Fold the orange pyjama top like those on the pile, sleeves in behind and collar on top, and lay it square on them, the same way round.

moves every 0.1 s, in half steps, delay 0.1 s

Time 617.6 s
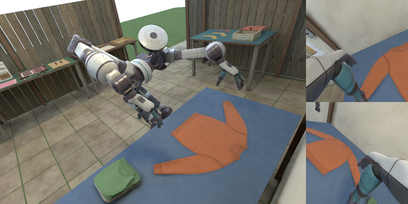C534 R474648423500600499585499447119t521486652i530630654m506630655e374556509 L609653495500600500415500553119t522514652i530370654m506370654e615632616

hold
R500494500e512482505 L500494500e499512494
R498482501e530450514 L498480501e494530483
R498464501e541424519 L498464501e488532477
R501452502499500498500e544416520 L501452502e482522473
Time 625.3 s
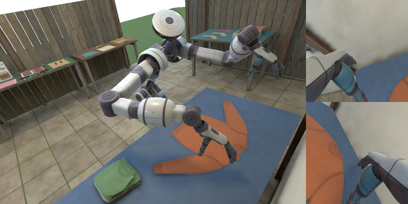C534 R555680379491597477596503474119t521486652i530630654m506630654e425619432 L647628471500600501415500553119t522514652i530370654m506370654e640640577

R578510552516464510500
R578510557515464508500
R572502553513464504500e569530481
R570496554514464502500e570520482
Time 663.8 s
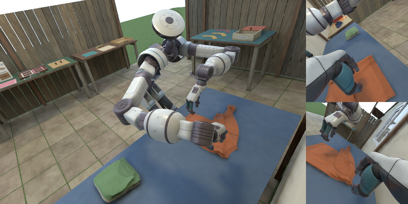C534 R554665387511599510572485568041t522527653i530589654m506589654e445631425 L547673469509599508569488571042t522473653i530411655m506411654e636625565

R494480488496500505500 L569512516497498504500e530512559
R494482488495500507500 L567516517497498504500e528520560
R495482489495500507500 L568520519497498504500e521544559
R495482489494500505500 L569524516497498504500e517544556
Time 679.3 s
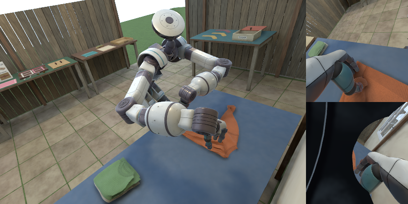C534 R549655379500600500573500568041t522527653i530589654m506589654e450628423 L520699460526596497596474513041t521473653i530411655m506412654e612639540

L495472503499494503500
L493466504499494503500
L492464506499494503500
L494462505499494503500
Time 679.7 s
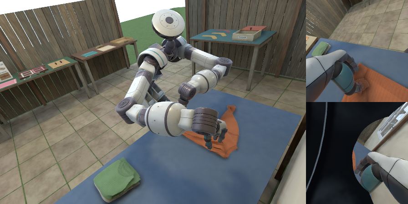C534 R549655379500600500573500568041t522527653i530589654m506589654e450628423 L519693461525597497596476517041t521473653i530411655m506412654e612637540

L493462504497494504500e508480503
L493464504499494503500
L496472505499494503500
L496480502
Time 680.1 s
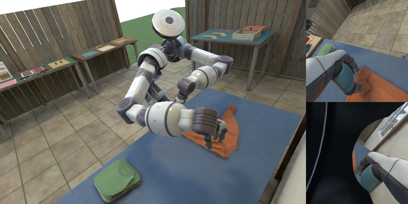C534 R549655379500600500573500568041t522527653i530589654m506589654e450628423 L517685462523597496595478521041t521473653i530411655m506412654e614633540

L498490501
hold
hold
hold
R505500506 L504496503501498502500
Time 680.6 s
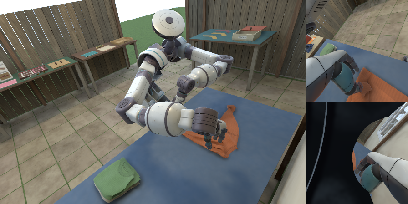C534 R549655379500600500573500568041t522527653i530589654m506589654e450628423 L517682462523597497595479523041t521473653i530411655m506411654e614632540

R512502514 L505494506501496502500
R521504523 L510490511499496503500e515486512
R527504531 L514488513499494503500e522472516
R536506540 L517484516500492504500e529462521
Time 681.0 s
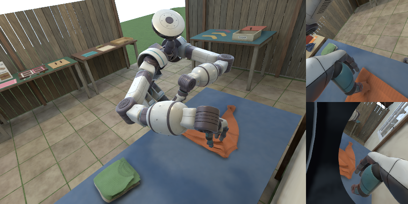C534 R553655382500600500573500568041t522527653i530589654m506589654e450629423 L518681464521598497595480525041t521473653i530411655m506411654e616631542

R542510546 L519484520499490507500e532474528
R544512552 L523482522499490507500
R545512553 L525484523499488507500
R546514555 L523488522499488507500
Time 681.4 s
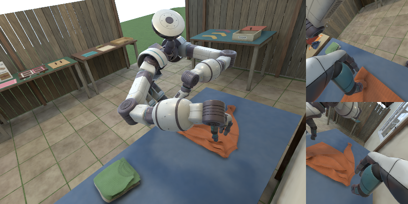C534 R561657393500600500573500568041t522527653i530589654m506589654e452630423 L522677468517598498593484532041t521473653i530411655m506411654e622626547

R546516555 L523490522498490505500
R543518554 L523492522500490504500
R542518552e517508498 L523494524501488506500
R543518554e517508498 L523496524499488507500
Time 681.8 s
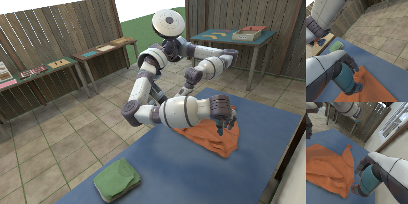C534 R571661404499600500573500568041t522527653i530589654m506589654e455633423 L527675473513599498591489540041t521473653i530411655m506411654e628627555

R543518554e520512499 L524498521499488507500
R542520552e520514499 L524498521501490506500
R540520552 L524500521500490504500
R539524554 L523504522500490504500
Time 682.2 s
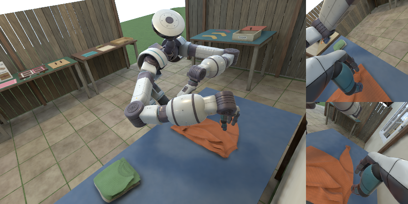C534 R581665415500600500573500568041t522527653i530589654m506589654e460636422 L532675478508600499588493548041t521473653i530411655m506411654e634629563

R539524554 L523506519500490504500
R538528552499502498500 L524510521502490504500e521502537
R538530552 L524512521501490502500e518504536
R535530552 L524514521499492503500e517512538
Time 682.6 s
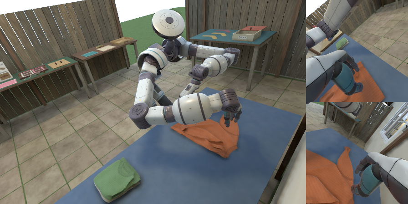C534 R589671427500600499574501568041t522527653i530589654m506589654e465640422 L537676482506600500584495554041t521473653i530411655m506412654e638631571

R536534553 L523518522500492504500e518516540
R536536553500502500500 L524522521500490504500e516520539
R535536552 L523522519502490504500e511538539
R533536551 L523524519502490504500e508542538
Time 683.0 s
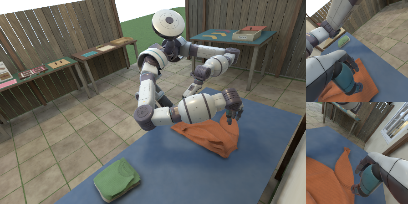C534 R597678438500600499574501567041t522527653i530589654m506589654e470644423 L542680487503600499580498560041t521473653i530411655m506411654e642634579

R532536549502502499500 L521526519499492503500
R525532541 L520524517499494503500
R520524535 L516520514501494502500
R515518524 L512516510501494502500
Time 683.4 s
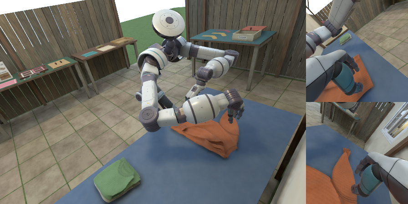C534 R603685448500600500575500566041t522527653i530589654m506589654e476649424 L546685491500600500576500565041t521473653i530411655m506411654e644641587

R508514516 L507510505
R504508507 L504504503
hold
hold
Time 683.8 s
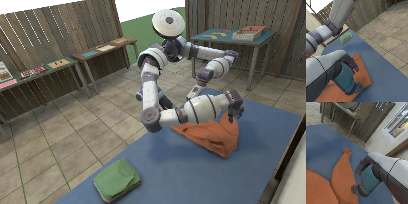C534 R605687451500600500575500566041t522527653i530589654m506589654e478651424 L548687492500600500575500566041t521473653i530411655m506411654e645643590

R501504502 L500504500
R502510504 L503512501
R500518504 L505520502
R499524507 L506526504
R499528507e496504502 L505530504
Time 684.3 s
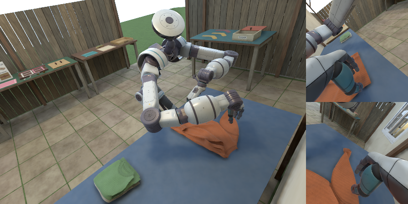C534 R605689451500600500575500566041t522527653i530589654m506589654e478652425 L548689492500600500575500566041t521473653i530411655m506411654e645644591

R502528508 L505532504
R501528506 L507532505
R500530509 L507532505
R499528507500502500500 L505530504
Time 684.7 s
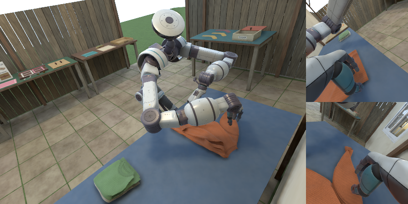C534 R605696453500600500575500566041t522527653i530589654m506589654e477653425 L549696493500600500575500566041t521473653i530411655m506411654e644648594

R499526507 L505528504
R498520505 L504522503e501504506
R500514504 L504514503
L503506501
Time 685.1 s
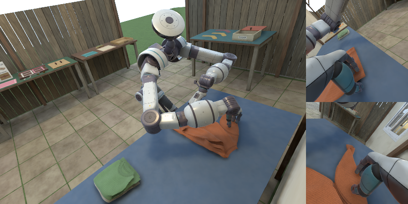C534 R605701454500600500575500566041t522527653i530589654m506589654e477655426 L550702494500600500575500566041t521473653i530411655m506411654e644651596

hold
hold
hold
R500502500 L500504500
R500506500 L500506500
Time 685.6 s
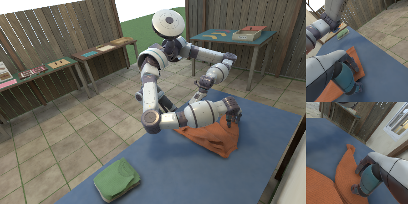C534 R605702455500600500575500566041t522527653i530589654m506589654e477656426 L551703494500600500575500566041t521473653i530411655m506411654e644651596

R500508500 L500506500
R500508500 L500506500
R500508500
hold
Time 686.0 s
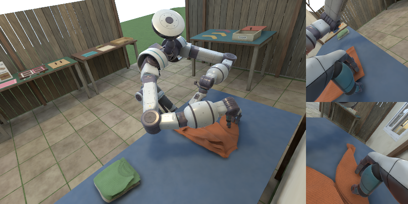C534 R605703455500600500575500566041t521527653i530589654m506588654e477656426 L550704494500600500575500566041t521473653i530411654m506412654e644652596

hold
L500506500
hold
Rm500501501 Lm500499500
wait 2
R499508498t500504500i500497500m500497500 Lt500497500i500503500m500503500
R498508496t500505500i500496500m500495500 L498506496t500495500i500504500m500504500
R495508494i500495500 L495506496i500504500
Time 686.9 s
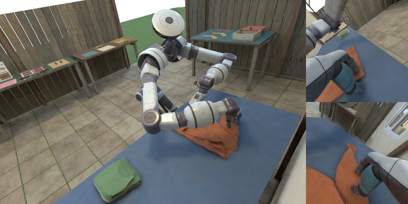C534 R605703455500600500575500566039t521528653i530587655m506587654e477656426 L550704494500600499575501566039t521472653i530412654m506413654e644652597

R495506494t500505500i500495500m500495500 L495506496t500496500i500504500m500504500
R495508494t500504500i500495500m500495500 L495506496t500497500i500504500m500504500
R495508496t500503500i500495500 L495506496t500497500i500504500
R495508496t500504500i500495500m500496500 L495506496t500496500i500504500m500504500
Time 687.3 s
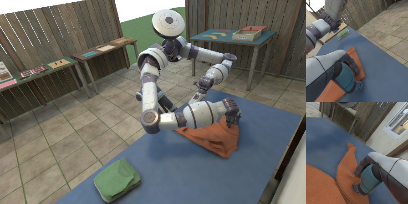C534 R604703454500600500575500566027t522534653i530582655m506581654e476656426 L549704493500600500575501566029t521467653i530418654m506418654e644652595

R495506494t500503500i500495500m500496500 L495506496t500496500i500504500m500504500
R495508494t500503500i500495500m500496500 L495506496t500496500i500504500m500503501
R495508494t500503500i500495500m500496500 L495506496t500496500m500504501
R495508494t500503500i500495500m500496500 L495506496t500496500i500503500m500504500
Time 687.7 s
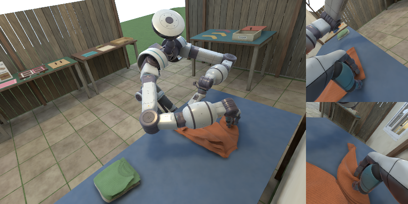C534 R603703453500600500575500566018t522538653i530576655m506576654e474656426 L548704492500600500575500566020t522463653i530422654m506423654e643652594

R495508494t500503501i500494500m500496501 L495506496t500496500i500503500m500504500
R493506495t500503501i500494500m500496501 L495508496t500495500i500503501m500504500
R493508495t499503500i500494499m500495500 L495506494t500495500i500503501m500504501
R495508494t500505500i500494500m500494500 Lt500494499i500503500m500504500
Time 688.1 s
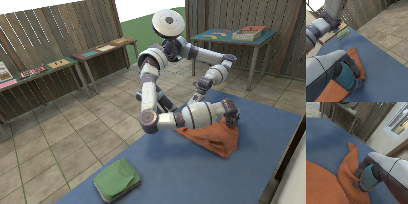C534 R602703452500600500575500566007t522543653i530570655m506571655e473655426 L547704491500600500575500566012t522461654i530427654m506428654e643652592

Rt500505500i500494500m500495500 Lt500494500i500504500m500505500
Ri500495500m500495500 Lt500495500i500504500m500505500
Rt500505500i500494499m500495500 Lt500496500
Rt500506500i500497499m500495500 L500508500t500495500i500504500m500505500
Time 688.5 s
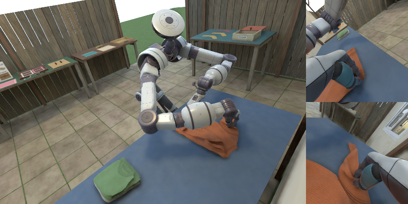C534 R601702451500600500575500566000t522546654i530566656m506565655e473655426 L547703491500600500575500566000t522454654i530432654m506434654e642653592

Rt500503499i500496499m500499500 Lt500494499i500504500m500505500
Rt501515495i499488496m500495498 Li500505500
Rt502526490i499481493m501492496 Lt500496499i500506499
Rt503534487i499477490m501489495 Lt501487496i500507497m500504498
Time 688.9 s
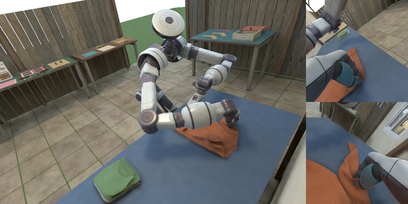C534 R601702452500600500575500566000t522546654i530565656m505562654e473655426 L547703491500600500575500566000t521454654i530435655m506438655e642653591

Lt502476491i499513494m501507496
Lt503467487i499519491m501510495
hold
hold
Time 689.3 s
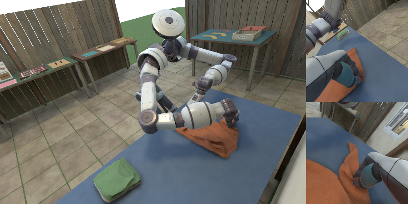C534 R601703451500600500575500566000t521548654i529566656m505560654e473655426 L547704491500600500575500566000t521451654i532437654m506438654e642653591

Li496515493
hold
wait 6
R502502499 L502506499502500499500
R501496497 L502502499
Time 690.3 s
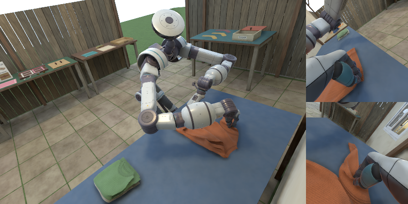C534 R601703451500600500575500566000t521548654i528566656m505560654e473655426 L547704491500600500575500566000t520450653i532439654m506438654e642653591

R498488496502500499500 L502498499504500498500
R496478497503500496500 L499494498
R495468494 L496490497503500496500
R492464493504500498500 L495486498504500495500
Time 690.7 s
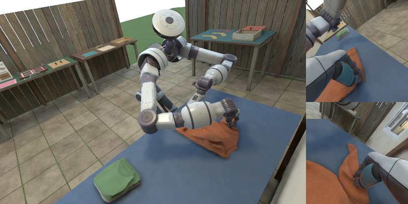C534 R601700451501600501575499566000t521548654i528566656m505560654e472654426 L547703491501600502575498566000t520450653i532439654m506438654e642652590

R489462492504498498500 L494484496504500495500
R487462488503498496500 L495484496504500495500
R486462485504500495500 L495486494506500495500
R480466483 L492486493505500493500
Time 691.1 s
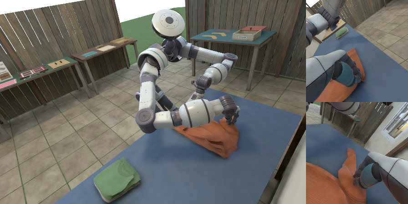C534 R599692449503600503575496566000t521548654i528566656m505560654e469651425 L546700490504600505575494566000t520450653i532439654m506438655e642648586

R477466481504500498500 L491486491504500494500
R475466477505500497500 L491488491504500495500
R472472476505500497500e465476498 L491488491504500495500
R470478473503500496500 L490490489504500495500
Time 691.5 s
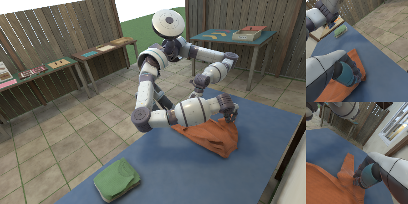C534 R594684445506600506575492566000t521548654i528566656m505560654e464648424 L544697489509599508575488566000t520450653i532439654m506438655e640644580

R470482473503500496500 L487492488504500495500
R468490472504500498500 L488496490506500495500
R467494470504500498500 L488498490506500495500
R466496468503500496500 L487498488504500495500
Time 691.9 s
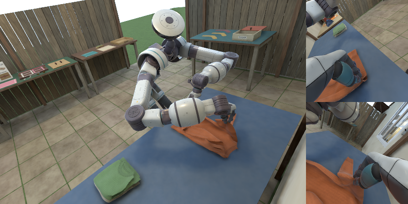C534 R588680440508599508574489566000t521548654i528566656m505560654e456644424 L542695487512599512574483565000t520450653i532439654m506438655e638641574

R465496471504500495500 L487498488504500494500
R465498471 L487498488504500494500
R467502470504500498500 L487502488504500495500
R467508470504500498500 L487504488504500495500
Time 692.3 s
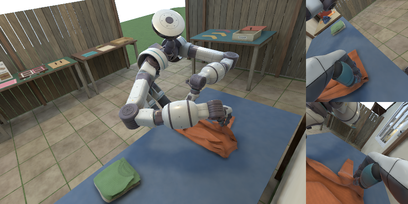C534 R580680433511599510574485565000t521548654i528566656m505560654e449640425 L540695484516598515573478564000t520450653i532439654m506438655e635639568

R467518470504500495500 L490506489505500493500
R468522472 L487508488505500493500e485486471
R469526475503500496500 L488510490504500495500e485488474
R475528477503500496500 L491510491504500495500
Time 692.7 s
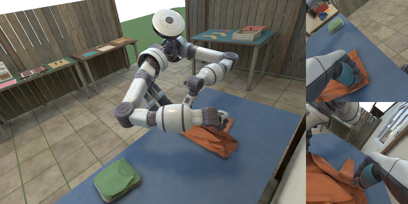C534 R573683427513598513574482565000t521548654i528566656m505560654e442638427 L538696482520596519572472563000t520450653i532439654m506438655e632637562

R479532481505500497500 L495512494504500495500
R481534485505500497500 L493514495506500495500
R485536488503502496500 L493514495506500495500e484510481
R488536490501502497500 L495512494504500495500e484522486
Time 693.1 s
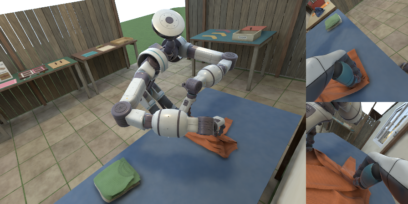C534 R569689423516597516573477564000t521548654i528566656m505560654e438637428 L536699481524594523571467562000t520450653i532439654m506438655e629636557

R492534493501500497500e496500502 L496512497503500496500e487528491
R493528495502500499500e498500501 L499510498502500495500e487526493
R496520497502500499500e498502501 L499508498
R497514499 L499506498
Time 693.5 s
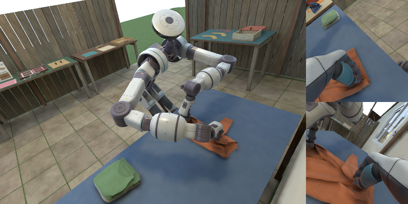C534 R567696422518597517573475564000t521548654i528566656m505560654e436637429 L535701480527593525570463561000t520450653i532439654m506438655e626641555

R500508500 L500504500502500499500
hold
hold
hold
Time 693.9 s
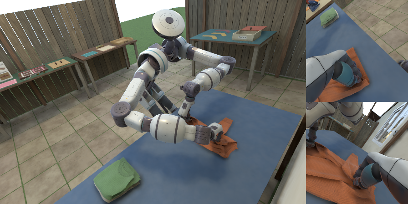C534 R567698421518597518573475564000t521548654i528566656m505560654e437638429 L535702480528592526570462561000t520450653i532439654m506438655e625642554

L497498499t504476490i497512495m501507496
L495494496t502496497i498496499m500493499
R500500500502500499500 L492490493t501516500i501477502m500481501
L489488492t502525501i500477501m500478500
L489486492t501527501i500477500m500483499
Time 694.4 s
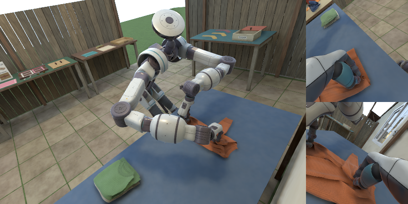C534 R567698422518597518573474564000t521548654i528566656m505560654e437638429 L534700479528592526570462561008t521455652i530426655m506426655e624641553

L493482495t500514500i499488499m500487499
L495480496m500493500
R500500500 L498480496
L498480496
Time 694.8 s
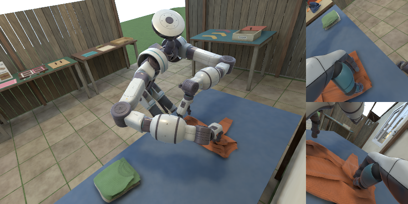C534 R567698422518597518573474564000t521548654i528566656m505560654e437638429 L533697478528592526570462561045t522475653i530409654m506410654e623639551

L498480496
L497484499
L500488500
L503486501498502501500
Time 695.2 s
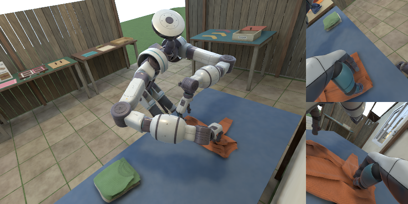C534 R566698421518597518573474564000t521548654i528566656m505560654e437638429 L532693478528592526570462561045t521475653i530409654m506409654e623637550

L507480501497502504500
L513468503496504506500
L520458503496504506500e519486520
L527448504496506509500e525482528
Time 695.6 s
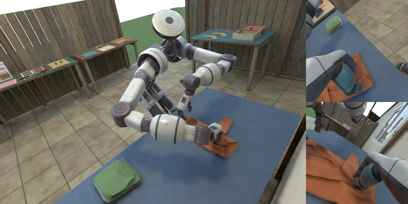C534 R566698421519597518573474564000t521548654i528566656m505560654e437638429 L534687478525594524572466560045t521475653i530409654m506409654e625637552

L536446504494506510500
L542458503492506511500
L546476501494508510500
L551488499496508509500
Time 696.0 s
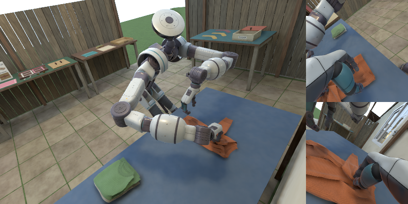C534 R566698422519597518573474564000t521548654i528566656m505560654e437638429 L542677478519597517577474558045t521475653i530409654m506409654e631634559

L556492496496506509500
L563494492496506509500
L567494491495506507500
L571496490495506507500e520508539
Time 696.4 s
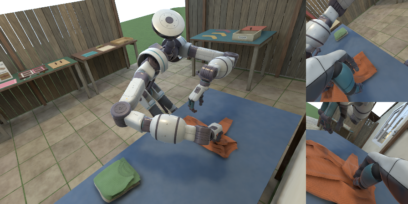C534 R566698422519597518573474564000t521548654i528566656m505560654e437638429 L554676477513598513582482555045t521475653i530409654m506409654e636638568

L575496489495508507500e519506537
L574496487495508507500
L571498486495506507500
L567500486495506507500
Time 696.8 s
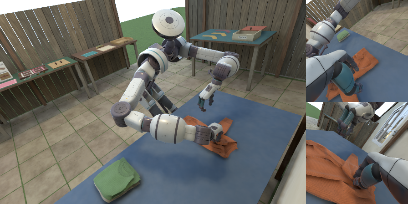C534 R567698422519597518573474564000t521548654i528566656m505560654e437638429 L569675474508599508585489551045t521475653i530409654m506409654e639640576

L564502485494506505500
L559506483496506505500
L556514483497504504500e502504508
L554526483497504504500
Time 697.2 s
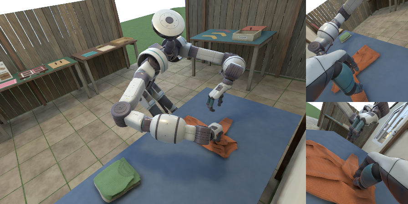C534 R567698422518597518573474564000t521548654i528566656m505560654e437638429 L582676471504600504588495547045t521475653i530409654m506409654e641644580

L554532483496504502500
L551542485496504502500
L547544483496504502500
L541544484498504501500
